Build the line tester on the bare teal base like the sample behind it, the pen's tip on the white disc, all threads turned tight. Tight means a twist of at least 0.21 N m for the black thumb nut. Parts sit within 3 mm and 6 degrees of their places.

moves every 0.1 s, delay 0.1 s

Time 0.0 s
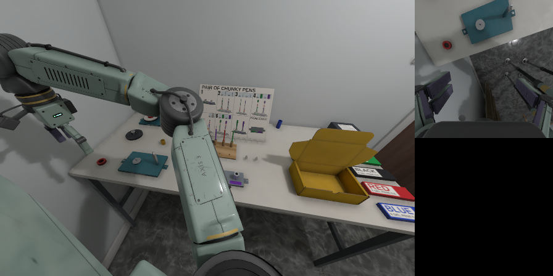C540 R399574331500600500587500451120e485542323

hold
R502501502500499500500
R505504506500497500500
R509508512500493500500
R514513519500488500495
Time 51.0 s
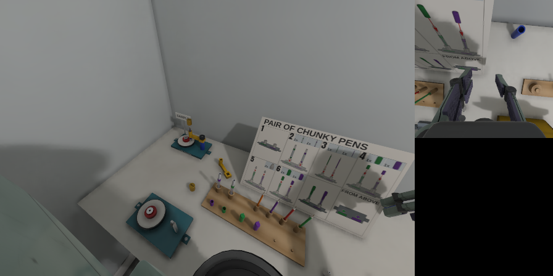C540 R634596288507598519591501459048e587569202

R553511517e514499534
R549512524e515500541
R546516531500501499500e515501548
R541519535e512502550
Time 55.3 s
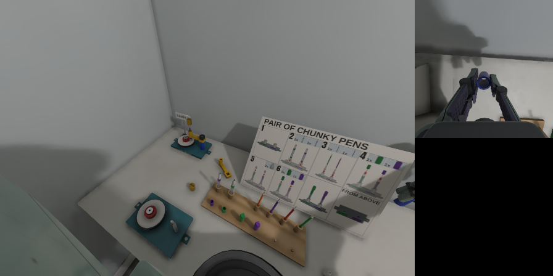C540 R668609305509598519590500457023e598572236

R463479468e490494451
R455486470500500501500e487499450
R450490475e485501454
R445491481e485502460
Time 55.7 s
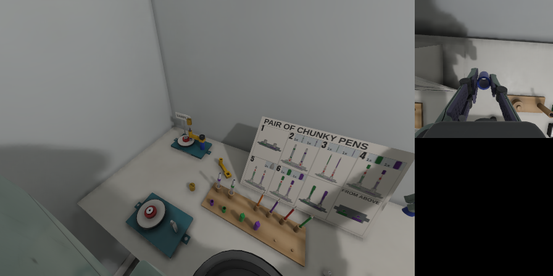C540 R652601293510598519590499456023e593569217

R443493487e486503467
R444494495e488501475
R443494502500499501500e491497484
R442493509500498501500e494495491
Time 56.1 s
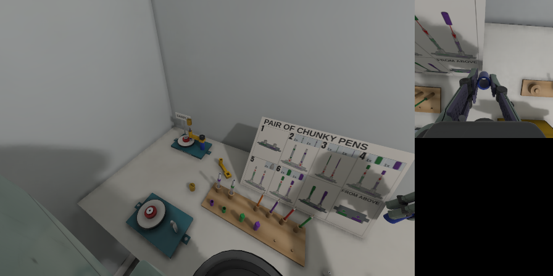C540 R629598289510598519590499456023e587570202

R443492513e497493497
R444493516500498502500e500491503
R446493518
R446493521500498501500
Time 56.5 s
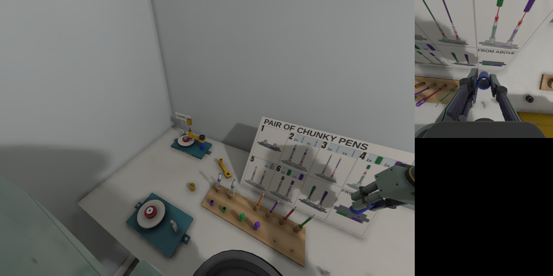C540 R606594295509598519591499459023e585567199

R447493523e506486516
R447493524500498501500e506481520
R447493524
R447493525500498501500
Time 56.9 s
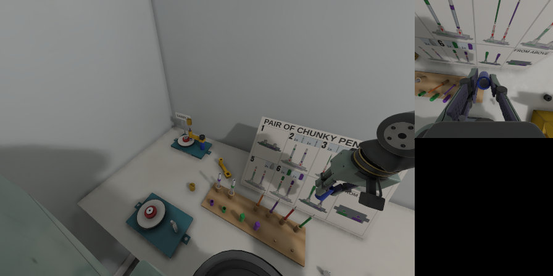C540 R584591304509598519592499460023e587561206

R447494525e507479533
R448494525501498501500e504476535
R448494524e502476538
R447494524500498501500e500475542
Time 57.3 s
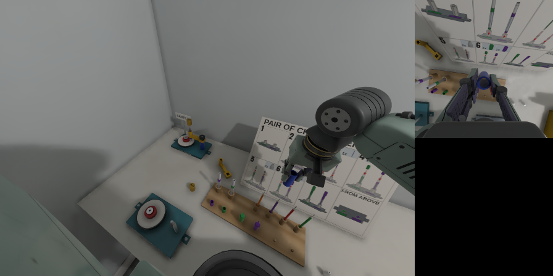C540 R562589314509598519593499462023e590552219

R446494524500498501500e502483550
R446495523e503493558
R447496522501498501500e502501563
R446496520e495497563
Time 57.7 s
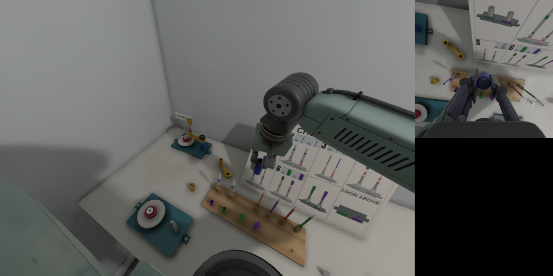C540 R540586324508598519593500464023e591544240

R446496518500498500500e490496563
R444497515e484493561
R443499512e481498562
R443500508500499501500e476496557
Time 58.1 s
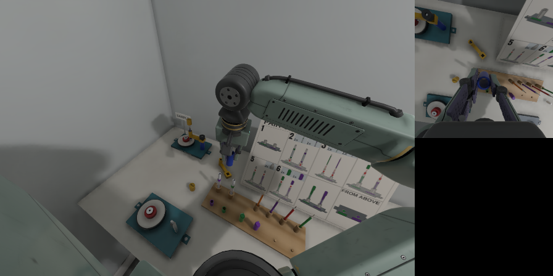C540 R517585331508598519594499466023e587542266

R443501504e472500556
R443502499501498501500e468498551
R444503495e465502550
R444504491e461496544
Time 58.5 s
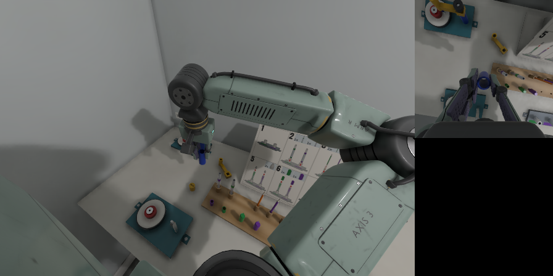C540 R493586332507598520595500468023e575541290

R445506487e458498541
R446507483e455500539
R447507480e453505538
R451508479e452506534
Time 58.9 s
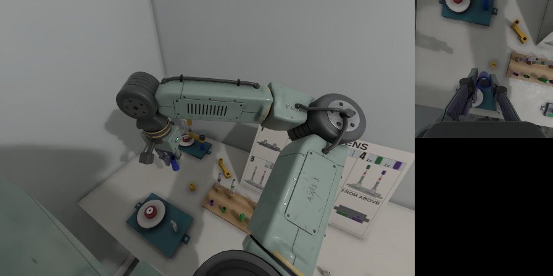C540 R470588327507598520595500468023e558540308

R458507480e457501523
R469506485
R481503490
R492501496
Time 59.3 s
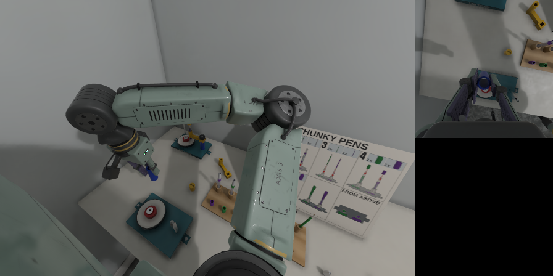C540 R454591319507598520595500468023e540540319

R498500499
hold
R500500500
hold
B498495500
B495488500
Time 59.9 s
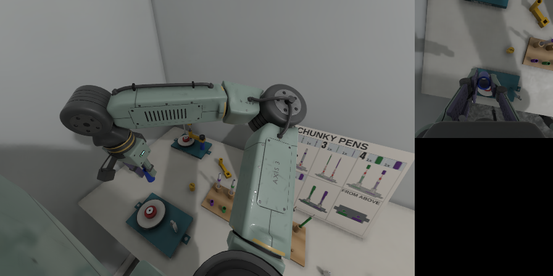C540 R453591319506598520595501468023e538539320

B491479500
B487471501
B484465501
B483462501
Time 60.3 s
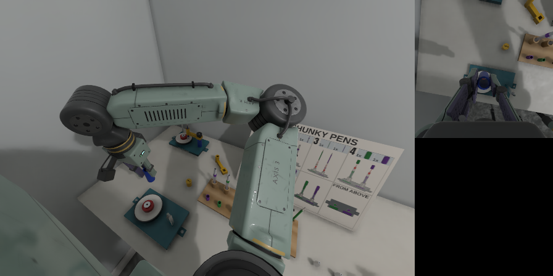C540 R453591319506598520595500468023e538539319

B483462500
B484464500
B485466501
B488472501
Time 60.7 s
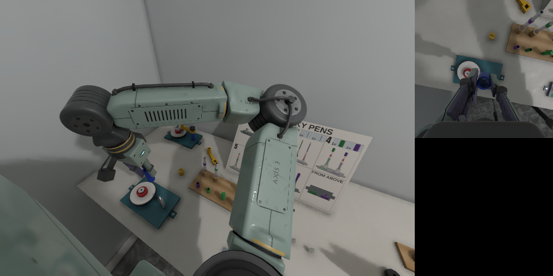C540 R453591319506598520595501468023e538539319

B490478501
B494487500
hold
R499501501499500499500
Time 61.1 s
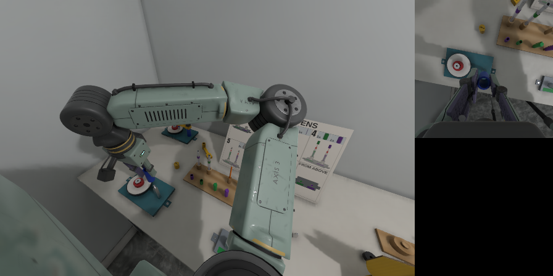C540 R453591319506598520595501468023e538539320

hold
hold
R501499499
hold
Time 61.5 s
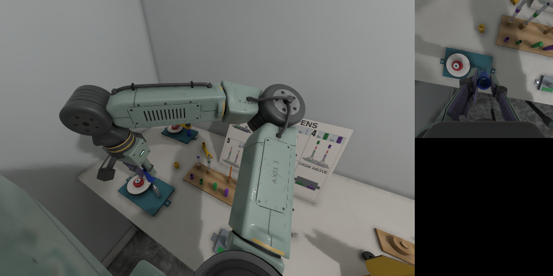C540 R453591319507598519595500468023e537539320

hold
R500504500
R500509499
R500515499
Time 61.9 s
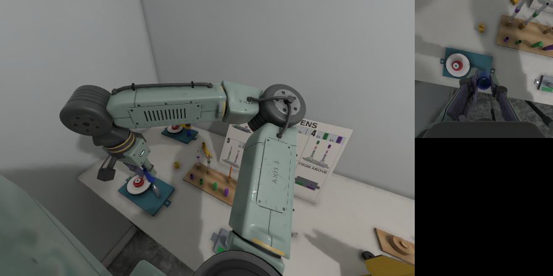C540 R453591319507598520595500468023e538540320

R501518499
R501515499
R500511499
R500508500
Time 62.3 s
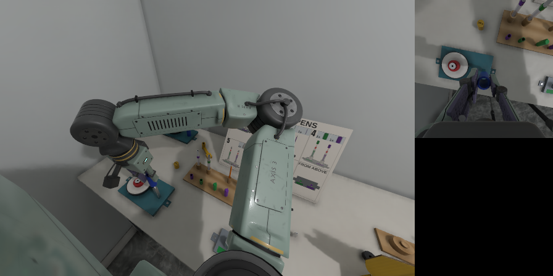C540 R453598318507598520595500468023e538542321

R500509500
R500512500
R500516500
R500521500
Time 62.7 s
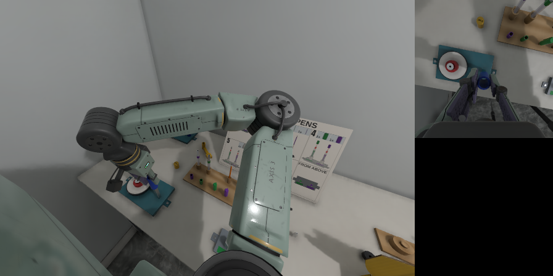C540 R453602318507598520595500468023e538544322

R500524500
R500526500
R500525500e499508504
R500522500e500506503
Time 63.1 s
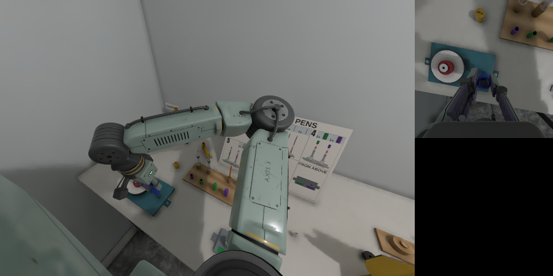C540 R453612318507598519595500468023e537548324

R501519500
R501514500
R500510500
hold
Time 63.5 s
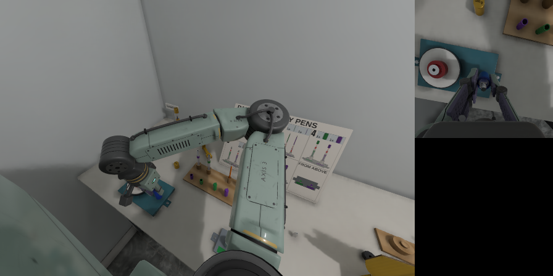C540 R453620318507598520595500468023e537551325

hold
hold
R501501500500500500515
hold
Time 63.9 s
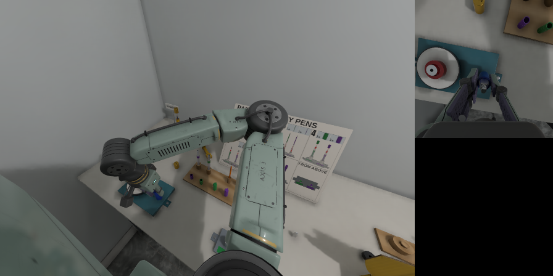C540 R453621318507598520595500468023e536551325

hold
hold
hold
hold
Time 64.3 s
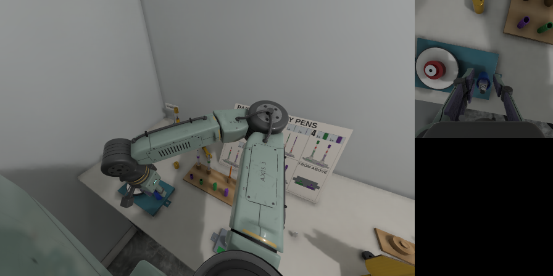C540 R453621318507598520595500468039e537551325

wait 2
R500493500
R500485500
R500473500
R500466500
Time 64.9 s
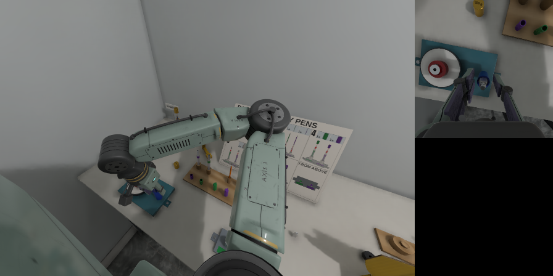C540 R453617318507598520595500468039e537550325

R500469501e504485493
R502478505
R508487516499498500500
R514492527498496501500
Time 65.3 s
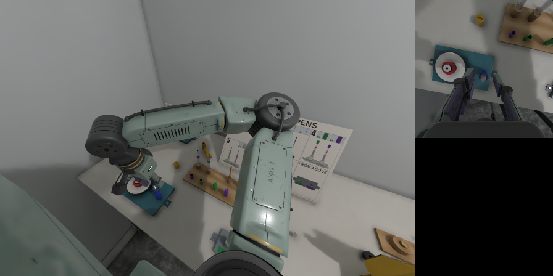C540 R454605320507598520595500469039e539545322

R519496539497493501500
R523497547497489501503
R525500551496485501500e527521494
R526501553495482501503e521520495
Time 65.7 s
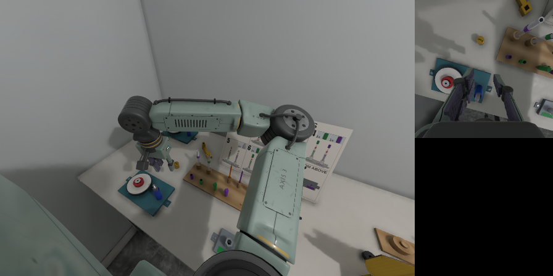C540 R462603336503599515598500481042e549552320

R526504552495481500500e514520498
R526508550495481500503e509520500
R530514546495481499500e510520499
R534520538496481499500e510520498
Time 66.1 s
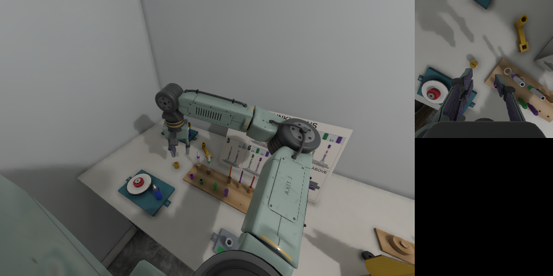C540 R474606358499600507600501508046e556561319

R541523530496482499500e516519493
R546523524497484498500e520517489
R546522519498487498500e521516487
R540520514499490499500e518514488
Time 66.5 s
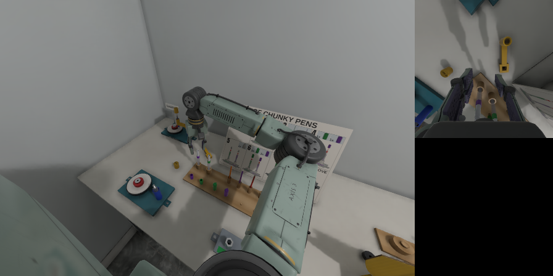C540 R491615370499600500595501532046e562569316

R529518510500494500500e514510490
R515513506
R506507502501499499500
R501504500
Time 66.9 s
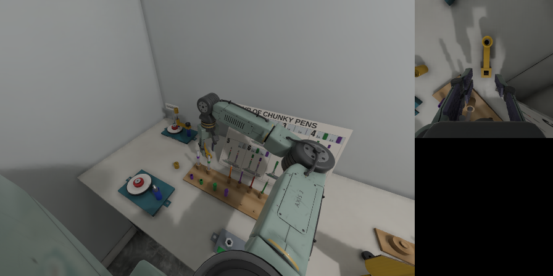C540 R502622374499600500592501539046e568574313

R500502500
hold
R500501500
hold
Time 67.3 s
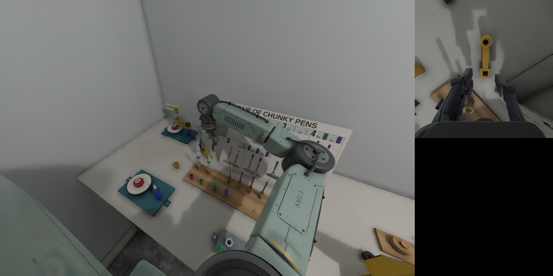C540 R502623374500600500592500539046e568574312

hold
hold
R501504501
R502509501
R502516501
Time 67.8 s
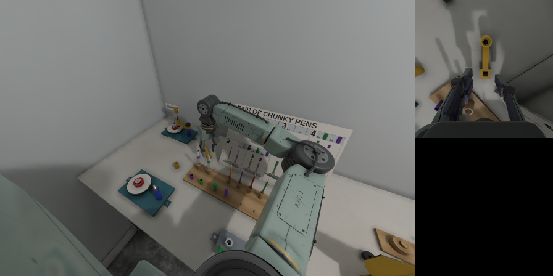C540 R502624374500600500592500539046e568574313

R501519500
R500517500499500500500
R500512500
R500505500
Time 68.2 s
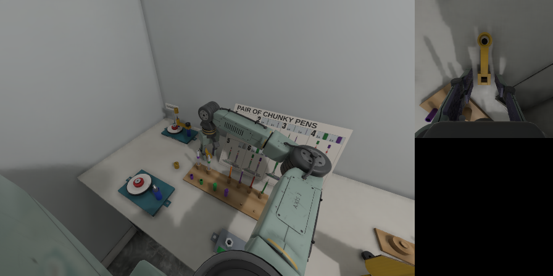C540 R503631374500600500592500539046e568578312

R500502500
hold
R500500500500500500470
hold
hold
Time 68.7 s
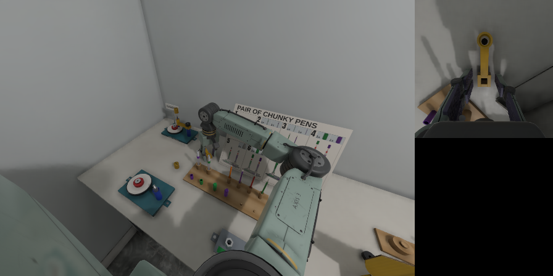C540 R503632374500600500592500539046e568579312

hold
hold
hold
hold
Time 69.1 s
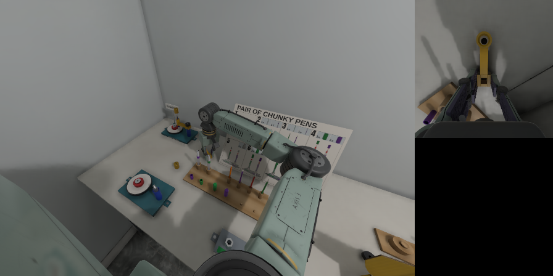C540 R503632374500600500592500539026e568579312

hold
hold
hold
hold
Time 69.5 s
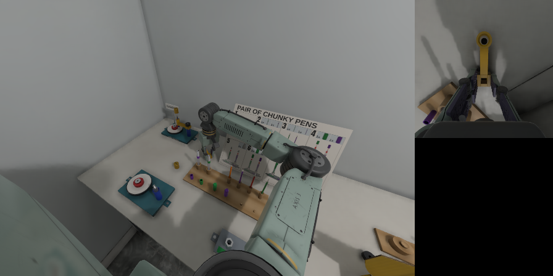C540 R503632374500600500592500539025e568579312

hold
R499494500
R497486500501499500500e499489500
R486476498501496500500
R474470494501493500500
R464469488500489500500
